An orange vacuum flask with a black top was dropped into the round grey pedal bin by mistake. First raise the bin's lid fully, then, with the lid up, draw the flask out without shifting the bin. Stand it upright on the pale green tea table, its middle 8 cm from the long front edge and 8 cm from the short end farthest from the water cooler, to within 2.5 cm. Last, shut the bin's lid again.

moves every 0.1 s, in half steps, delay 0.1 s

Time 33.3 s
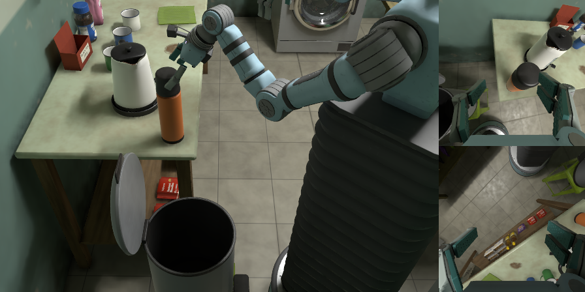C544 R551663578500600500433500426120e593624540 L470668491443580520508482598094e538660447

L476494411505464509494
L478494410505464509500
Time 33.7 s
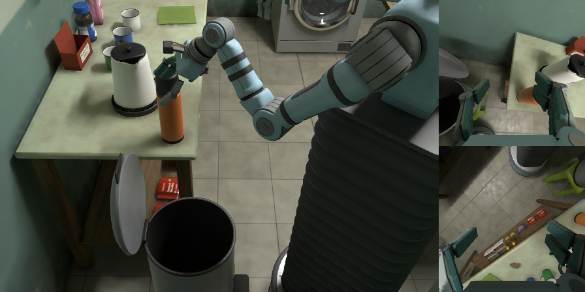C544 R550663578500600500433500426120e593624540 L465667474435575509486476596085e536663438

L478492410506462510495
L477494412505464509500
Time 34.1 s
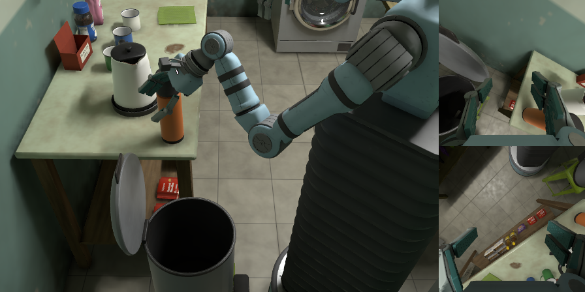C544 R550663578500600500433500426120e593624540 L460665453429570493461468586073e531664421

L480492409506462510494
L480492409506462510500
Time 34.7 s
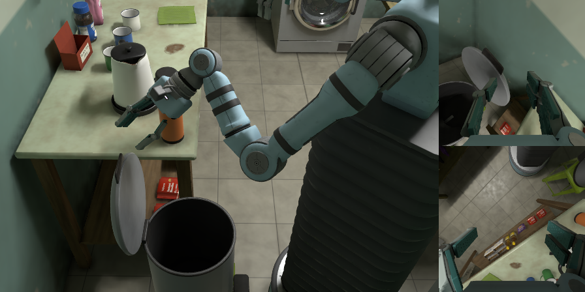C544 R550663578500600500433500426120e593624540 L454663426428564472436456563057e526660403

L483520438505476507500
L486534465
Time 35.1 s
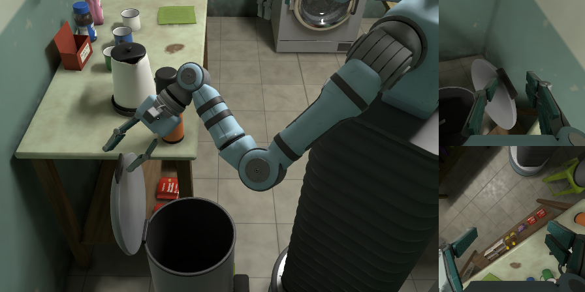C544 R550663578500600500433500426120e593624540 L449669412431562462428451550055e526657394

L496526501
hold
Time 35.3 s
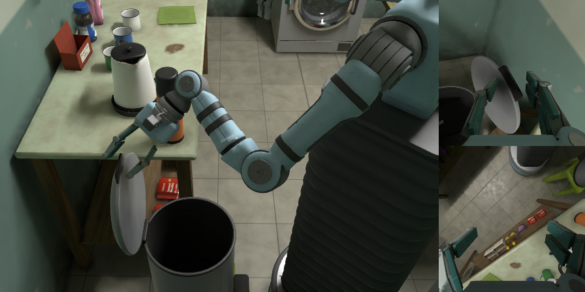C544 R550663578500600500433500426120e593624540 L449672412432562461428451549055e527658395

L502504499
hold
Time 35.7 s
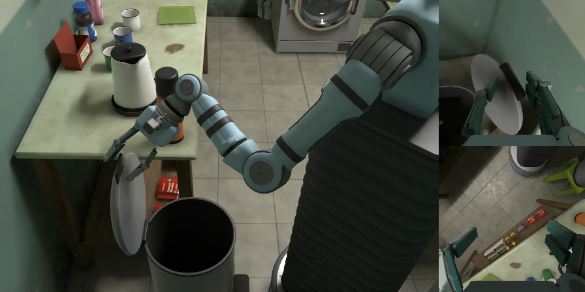C544 R550663578500600500433500426120e593624540 L449673412432562461428451549055e528659394

L534496500500500500497
L549494500501500504500
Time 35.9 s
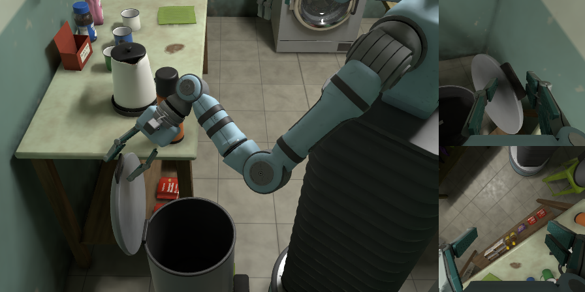C544 R550663578500600500433500426120e593624540 L451673412431562461428451549055e529659392

L561496498503498507492
L576504496507498512500
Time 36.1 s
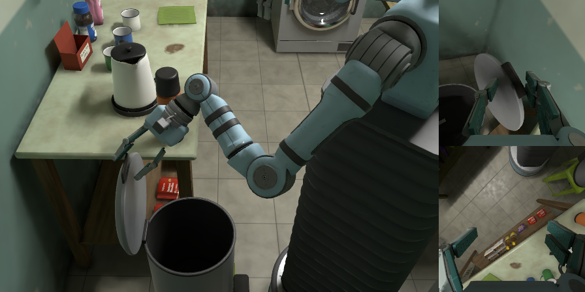C544 R550663578500600500433500426120e593624540 L457672413430560462430448549050e533660389

L586512495512498515493
L592520494515496518500
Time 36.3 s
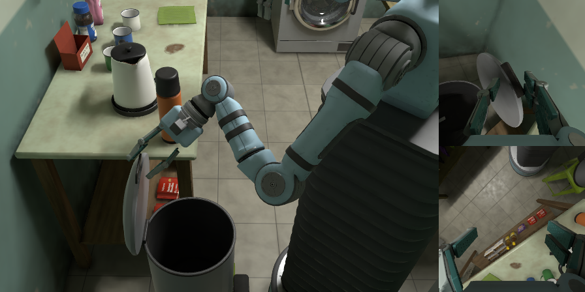C544 R550663578500600500433500426120e593624540 L466673413426557464433442547045e539662384

L595528496515496518494
L595538496515496518500
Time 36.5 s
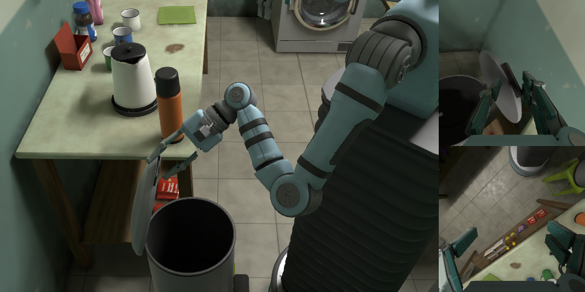C544 R550663578500600500433500426120e593624540 L476675412422553468438434543038e551666380

L588544494517496517500
L588552494518498519500
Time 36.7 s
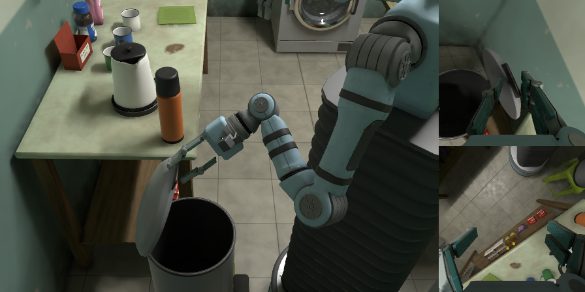C544 R550663578500600500433500426120e593624540 L486679412418549470443427538035e566670379

L583560494519498521500
L575566495521500520500
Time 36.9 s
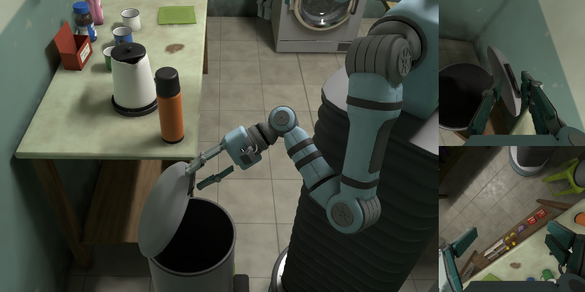C544 R550663578500600500433500426120e593624540 L496685411415545473448421532035e585670379

L567574496522502519500
L561582496524504518500
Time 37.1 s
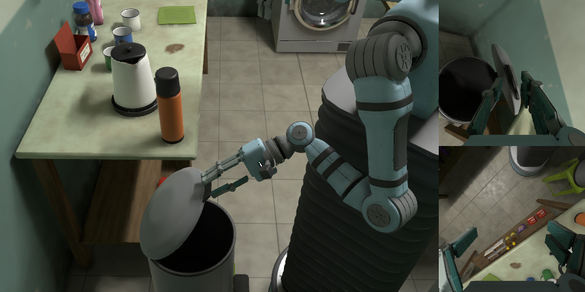C544 R551663578500600500433500426120e593624540 L502690410412541476453416527035e592668380

L554586496524504518500
L547592499525506516500
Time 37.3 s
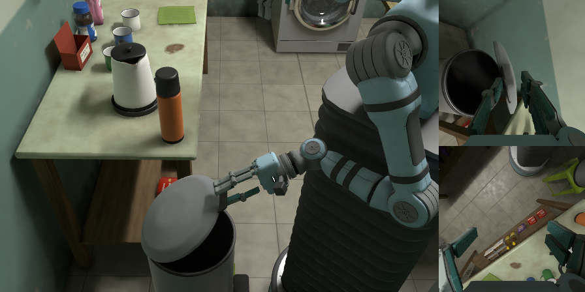C544 R551663578500600500433500426120e593624540 L510701410408534481462409518035e606664382

L539590500524508512500
L532586499521506511500
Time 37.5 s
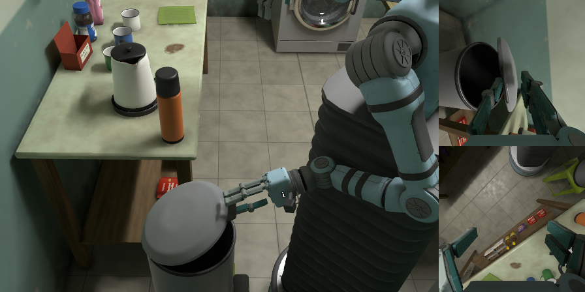C544 R551663578500600500433500426120e593624540 L515711410406530486469406510035e608664383

L523574498518504508500
L515556499511504502500
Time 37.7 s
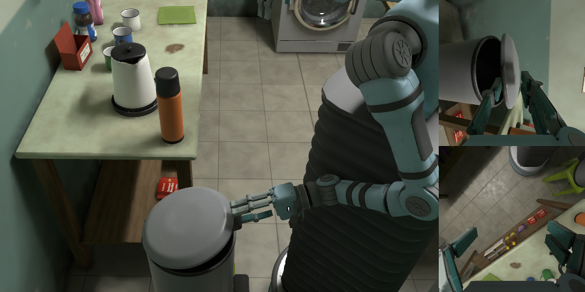C544 R550663578500600500433500426120e593624540 L517718410404526489473404505035e607665385

L510546498506502500500
L506536500
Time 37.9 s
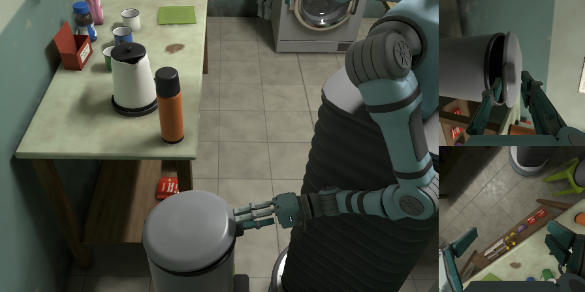C544 R550663578500600500433500426120e593624540 L519726409403525493475403501035e604668387

L503526501
L502516499
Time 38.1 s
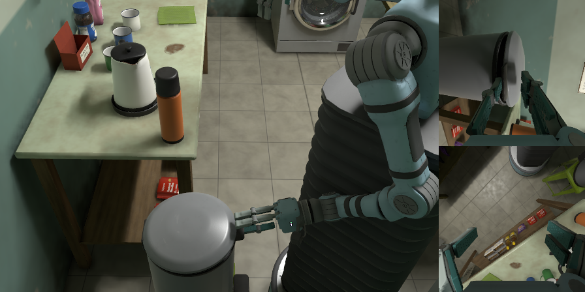C544 R550663578500600500433500426120e593624540 L519730409403524493475403500035e603669389

L502510499
L500510500
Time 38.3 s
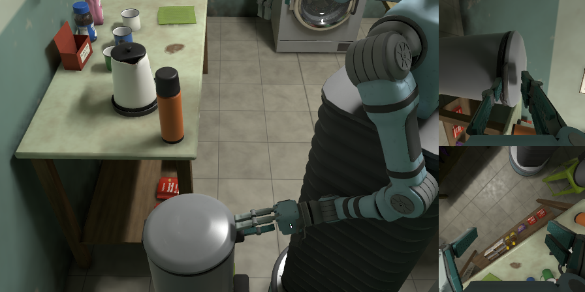C544 R550663578500600500433500426120e593624540 L520731409403525492475403500035e603669389

L500508500
L500508500
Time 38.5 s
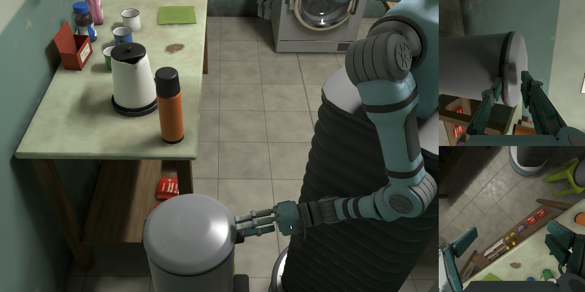C544 R550663578500600500433500426120e593624540 L520732409404525492475403500036e602670390

L500508500
L500508500
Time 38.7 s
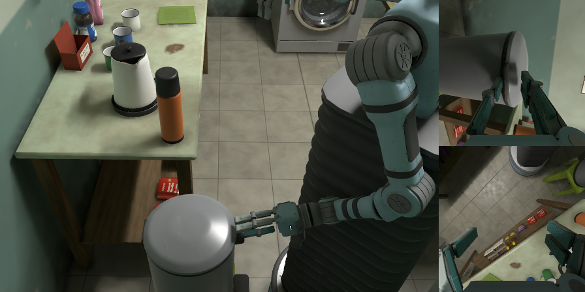C544 R550663578500600500433500426120e593624540 L520733409403525492475403500035e601670390

L504508500
L515508501502502499500
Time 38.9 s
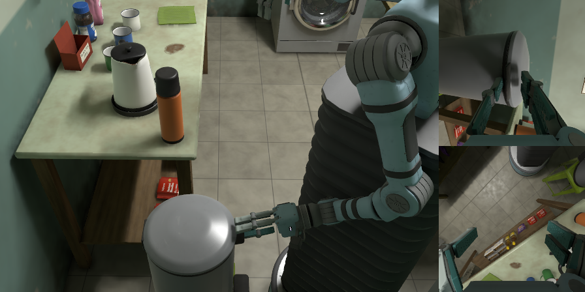C544 R550663578500600500433500426120e593624540 L520734409404525492475403500035e601670391

L529504502500508500526
L548492503500514500500
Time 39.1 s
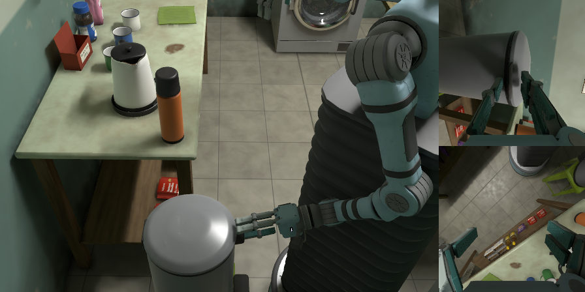C544 R550663578500600500433500426120e593624540 L521735410404525493475403500035e602670391

L562480504500520500540
L555470504500518500540
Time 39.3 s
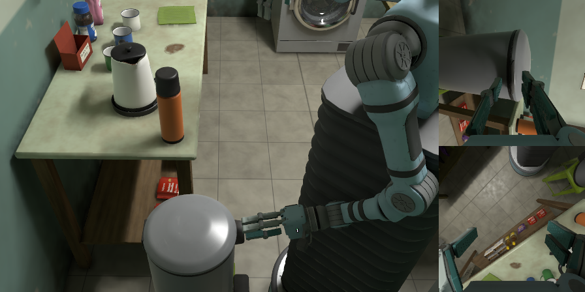C544 R550663578500600500433500426120e593624540 L528733410403526500474403502053e608666388

L544464502500514500540
L529470502501508502539
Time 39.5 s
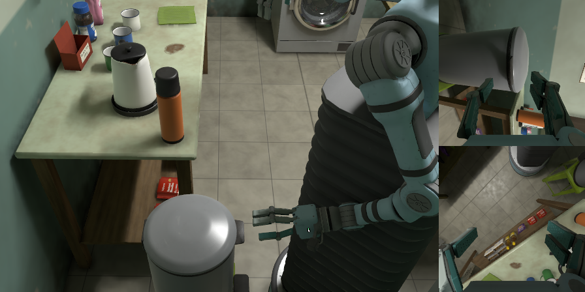C544 R551663578500600500433500426120e593624540 L534730410404526505474404504089e613662385

L516482502501506502500
L505492502
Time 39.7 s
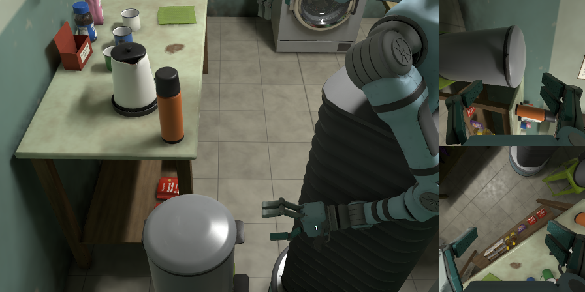C544 R551663578500600500433500426120e593624540 L537727411404526508474403504119e615660384

L500496500
hold
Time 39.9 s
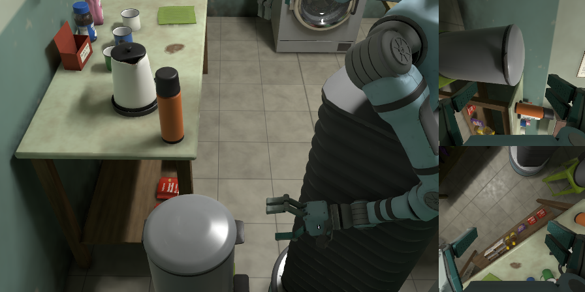C544 R550663578500600500433500426120e593624540 L537726411404526509474403504120e615660384

hold
hold
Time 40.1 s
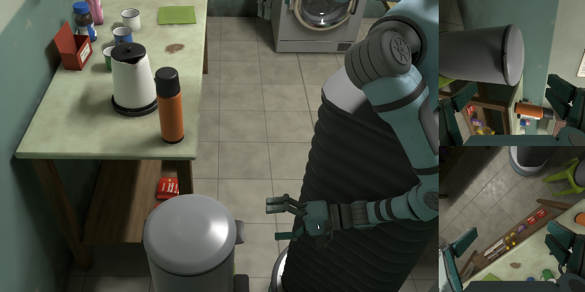C544 R550663578500600500433500426120e593624540 L537726411404526509474403504120e615660384

L500500500
hold
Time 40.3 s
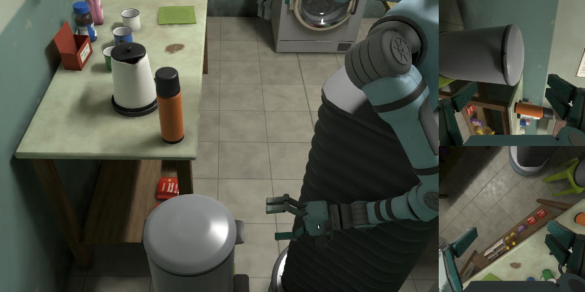C544 R551663578500600500433500426120e593624540 L537726411404526509475403504120e615660384

hold
hold
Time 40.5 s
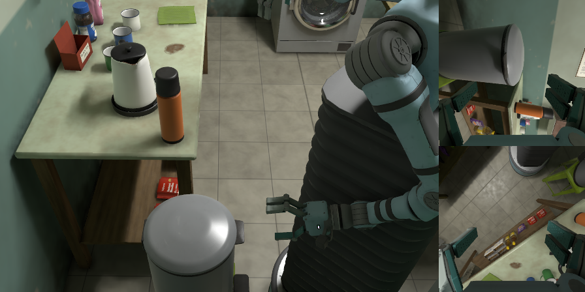C544 R550663578500600500433500426120e593624540 L537726411404526509475403504120e615660384

hold
hold
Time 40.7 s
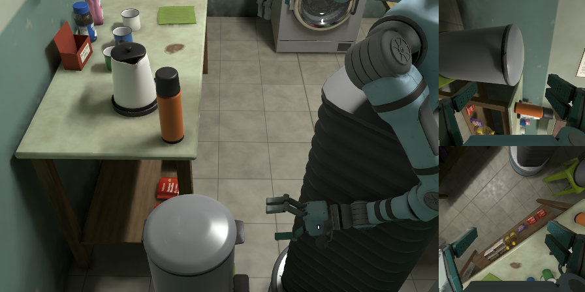C544 R550663578500600500433500426120e593624540 L537726411404526509475403504120e615660384

done
